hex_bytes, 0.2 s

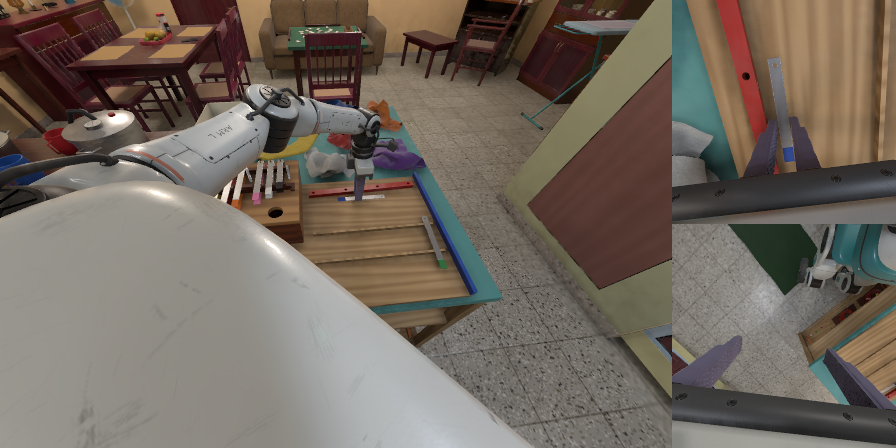R 393 90 -115, 0 100 0, -74 0 67, 128. L 77 554 572, 0 100 0, 10 0 -99, 21. Base. Head 42 52. Camera 586, 0 78 62, 100 0 0

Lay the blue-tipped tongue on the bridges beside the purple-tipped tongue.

8008008008008008000007FA7FE858800800800D66800800800800800
